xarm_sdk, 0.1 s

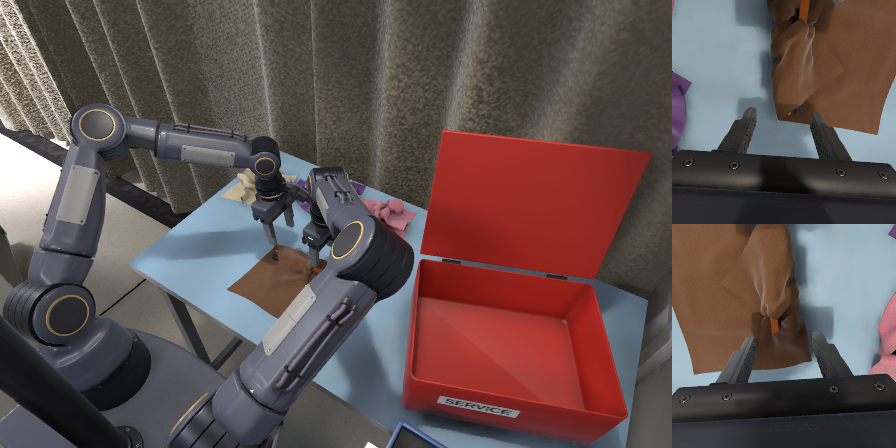R 527 -63 85, 0 9 -100, 100 0 0, 62. L 527 61 87, 0 -9 -100, -100 0 0, 60. Base. Camera -18 -448 868, 59 37 -72, 54 -84 0
right.set_servo_cartesian([527.0, -63.3, 84.7, -179.9, -4.9, 90.1])
right.set_gripper_position(478)
left.set_servo_cartesian([527.0, 61.1, 87.3, -179.9, -5.3, -89.9])
left.set_gripper_position(465)
base.move(0.0, 0.0, 0.0)

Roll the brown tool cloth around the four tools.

right.set_servo_cartesian([524.2, -65.7, 81.4, -179.9, -4.7, 90.1])
right.set_gripper_position(455)
left.set_servo_cartesian([521.8, 56.9, 84.1, -180.1, -4.8, -89.9])
left.set_gripper_position(442)
base.move(-0.1, -0.1, 0.0)
